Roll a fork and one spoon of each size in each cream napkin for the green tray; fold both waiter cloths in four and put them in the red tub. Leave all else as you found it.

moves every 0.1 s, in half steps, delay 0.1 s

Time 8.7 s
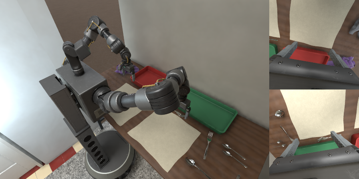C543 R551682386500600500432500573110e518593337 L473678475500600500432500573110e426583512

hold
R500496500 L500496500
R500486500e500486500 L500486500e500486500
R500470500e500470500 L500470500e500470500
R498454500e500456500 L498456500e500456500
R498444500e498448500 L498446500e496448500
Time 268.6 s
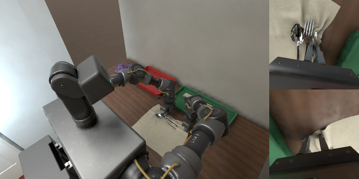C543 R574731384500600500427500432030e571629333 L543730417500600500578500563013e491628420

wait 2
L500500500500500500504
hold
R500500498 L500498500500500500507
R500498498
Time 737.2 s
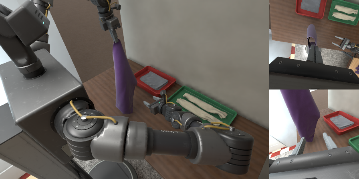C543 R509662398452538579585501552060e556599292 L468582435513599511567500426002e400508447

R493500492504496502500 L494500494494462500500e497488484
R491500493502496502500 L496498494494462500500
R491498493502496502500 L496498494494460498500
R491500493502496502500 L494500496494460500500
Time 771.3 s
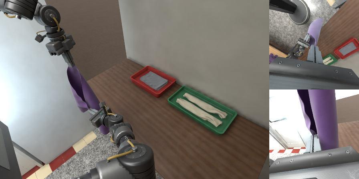C543 R423653376421520558559500580002e494604283 L419588390507599493530505595002e351515402

R527514482496508496500 L502526502487472493500
R527516480491506493500 L502528502487474493500
R530520478489506489500 L502534500487474491500
R532520478487508485500 L502538500489474489500
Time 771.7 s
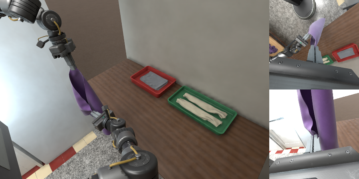C543 R428656373425523562563500577002e496603278 L420592390513598487513512598002e348521410

R532522476487508485500 L502540500489474487500e471538540
R532524476485508483500 L500540502489474487500
R532524476485506483500 L500538502489474489500
R532524476485508483500 L500538502489474489500
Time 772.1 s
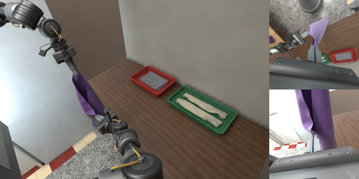C543 R434660368430535563567501574002e498598274 L420600391523596483498518598002e343529418

R532524476485508485500 L502538500489474489500
R532522476485508485500e508482479 L502540500489474489500
R532522476485506483500e507482483 L502540500489474489500
R532520476485506483500 L500542502489474489500
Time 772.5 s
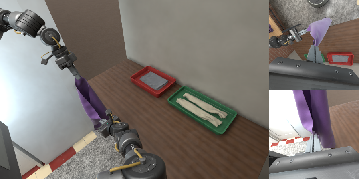C543 R440664364438547562571501571002e499593271 L421607391533593481483525595002e338537424

R530518478487504481500 L500544502487476489500
R530516478487504481500 L500546502487478489500
R529514480487502481500e504474494 L500550502485480489500
R531512482487502481500e503486490 L502548502485480489500
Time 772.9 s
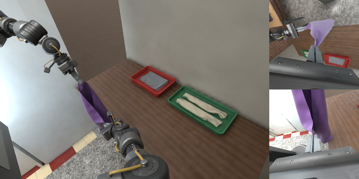C543 R446668359446560559573499569002e500589269 L421616391542588480470534589002e335546429

R531512480487500481500e502484496 L502550502485480489500
R530512478487500481500 L502548500487480489500
R528512478487500481500 L500550500487480487500
R527512480487502481500 L500548502485480487500e479552514
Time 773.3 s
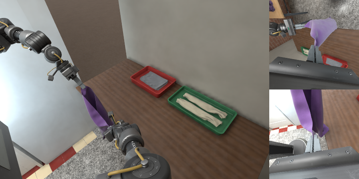C543 R452670355454571554573496568002e501586268 L421625391551583478462544581002e331556433

R527512482489502481500 L500548502485482489500
R527512482489502483500e500486504 L500544502487484489500
R523510486491500487500e502498500 L500536500489486491500
R515506489493500490500e502504498 L502524500494490494500
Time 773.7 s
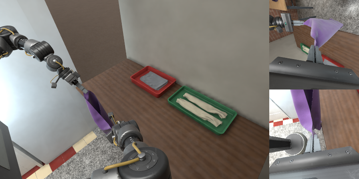C543 R457673352463580548573492568002e500581270 L422634392559577477457554572002e327565435

R508504493 L502512500
hold
hold
hold
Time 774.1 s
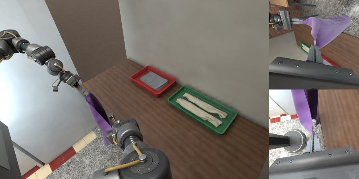C543 R459674350467582546572491568002e501582269 L422637392562575478455557568002e326569436

hold
hold
hold
hold
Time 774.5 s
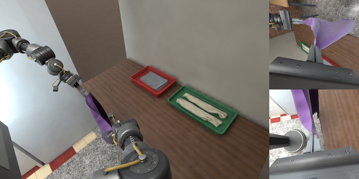C543 R459674351467582546572491568002e501582269 L422637392562575478455557568002e326569436

hold
hold
hold
hold
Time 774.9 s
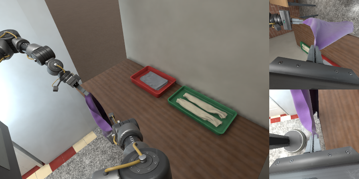C543 R459674351467582546572491568002e501582269 L422637392562575478455557568002e326569436

hold
hold
hold
hold
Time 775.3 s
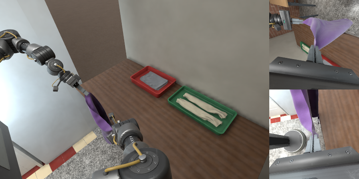C543 R459674351467582546572491568002e501582269 L422637392562575478455557569002e326569436

hold
hold
hold
hold
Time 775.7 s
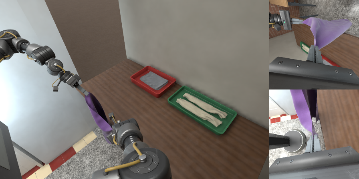C543 R459674351467582546572491568002e501582269 L422637392562575478455557569002e326569436

hold
hold
hold
hold
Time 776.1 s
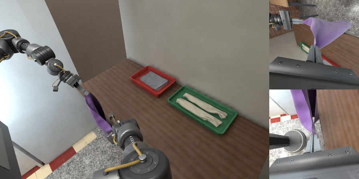C543 R459674351467582546572491568002e501582269 L422637392562575478455557569002e326569436

hold
hold
hold
hold
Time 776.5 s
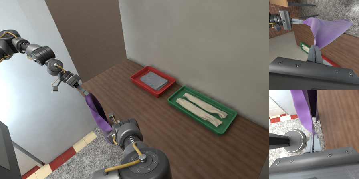C543 R459674351467582546572491568002e501582269 L422637392562575478455557568002e326569436

hold
hold
hold
hold
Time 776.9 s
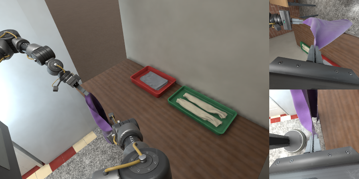C543 R459674351467582546572491568002e501582269 L422637392562575478455557568002e326569436

hold
hold
hold
hold
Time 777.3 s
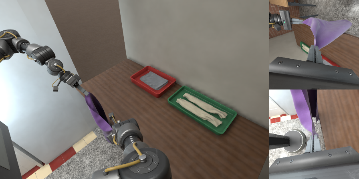C543 R459674351467582546572491568002e501582269 L422637392562575478455557568002e326569436

hold
hold
hold
hold
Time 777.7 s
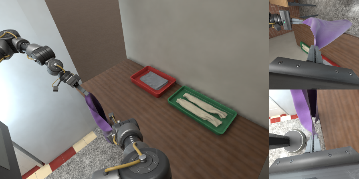C543 R459674351467582546572491568002e501582269 L422637392562575478455557568002e326569436

hold
hold
hold
hold
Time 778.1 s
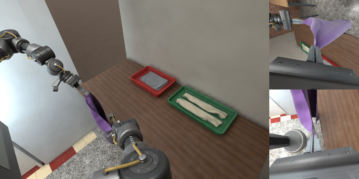C543 R459674351467582546572491568002e501582269 L422637392562575478455557568002e326569436

hold
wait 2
R502500498498502496500 L500506500498496498500
R506500496495502492500 L500514500494492496500
R511500491493502486500 L498530502490486495500
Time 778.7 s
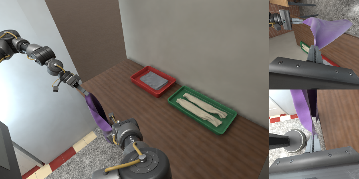C543 R459674350468583545573491568002e501582270 L422638392562575478454558568002e326569436

R515500489489502483500 L498540504487482493500
R519502487487504481500 L496548504485480491500
R521502486486504479500 L498550504483478489500
R521504484486504477500 L498552504483478489500
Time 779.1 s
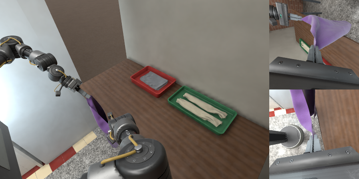C543 R462674349476588541573488568002e500578273 L422644392567571479450564559002e323577437

R521502484486502475500e487480535 L500552504483476489500
R519502487486504477500e490494529 L498550504483476491500
R515500489486504479500 L496548504481476493500
R511500491489504481500 L496546504481476493500
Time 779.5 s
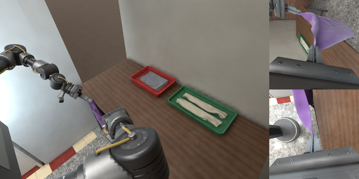C543 R466674346492594532572483567002e498574278 L422655393575564483447574541002e318589437

R510502493489504483500 L498546502480476496500
R508500493491504483500 L496542504480476496500
R506498496491504483500 L498540504480474496500e493540492
R506500494491504483500 L496540504480474498500
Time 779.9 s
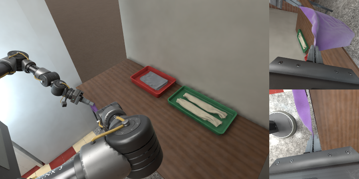C543 R468674344502596526572480567002e495572284 L421662394578560486444579525002e315599435

R506500496491504485500 L498540502480474498500
R506500496493504484500 L498538504482476497500
R506500496493504484500 L498538504482478497500
R504500496495502486500 L496530504486482497500
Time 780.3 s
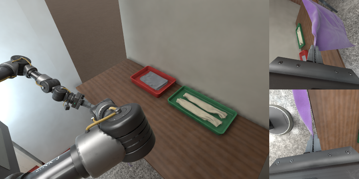C543 R469674344514597520571476566002e491570291 L421671395582557492443582503002e314606434

R502498498495502492500 L496520500490488499500
L498510500
hold
R500500498500500498500
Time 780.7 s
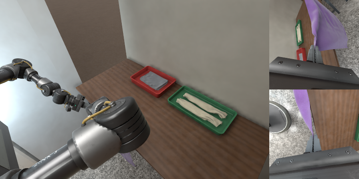C543 R469674343519597518571474566002e489569296 L420675395582556495443582495002e313611432

hold
R500500500
R500500500500500500500
R500500500
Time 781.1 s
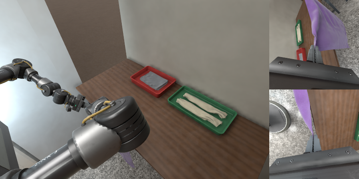C543 R469674343519597517570474566002e488569296 L420675395582556495443582495002e313611432

hold
hold
hold
hold
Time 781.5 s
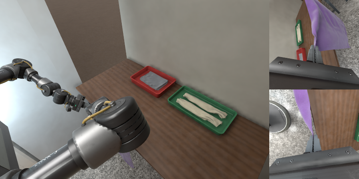C543 R469674343519597517571474566002e489569296 L420675395582556495443582495002e313611432

hold
hold
hold
hold
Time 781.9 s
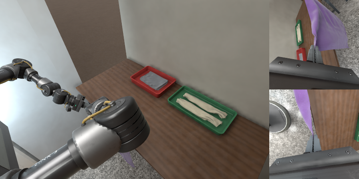C543 R469674343519597517571474566002e489569296 L420675395582556495443582495002e313611432

hold
hold
hold
hold
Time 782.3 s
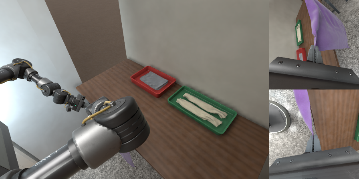C543 R469674343519597517571474566002e489569296 L420675395582556495443582495002e313611432

hold
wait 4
R502504500 L502504500498496500500
R502510502502500498500 L502510502494494500500
R506520504 L504520506490490503500
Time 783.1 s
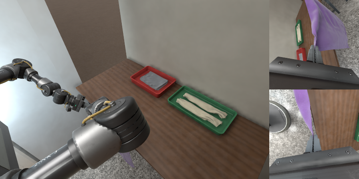C543 R469674343519597517570474566002e489569296 L420675395582556495443582494002e313611432

R509528507504500496500e504532500 L507526508486488505500
R511532507504500496500e510546493 L509530507484486505500e499534488
R511534507506500496500 L511530507484484507500e476574468
R511534507506500496500 L509534507482484507500e458608447
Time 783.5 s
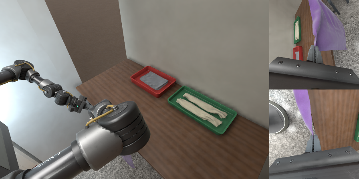C543 R471679344521596519570472566002e489575296 L422679397581558496442580484002e315614431

R509534507506500496500 L507534512482482507500e459620433
R507534508506500496500 L505536512482482505500e470614426
R509534509506500496500 L505534514482480505500e482604425
R511536509506500494500 L507534514482482507500e494592426
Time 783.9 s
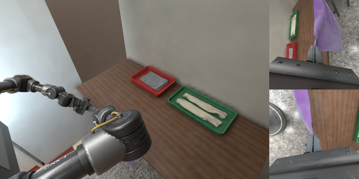C543 R472686346524595522569468564002e490581296 L423686398579562498441574469002e308634420

R511534509e502540496 L509530511484482507500e503578432
R508528505504498496500e503540490 L509524509488486505500e508558445
R506520504e507536485 L505518508492490503500e507538463
Re503520490 L502510504494494502500e504520480
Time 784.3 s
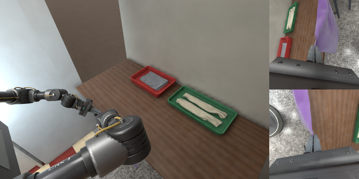C543 R474692347526593524568464564002e490588296 L424692400576565500442568455002e308649408

L500504502
hold
R500500500
hold
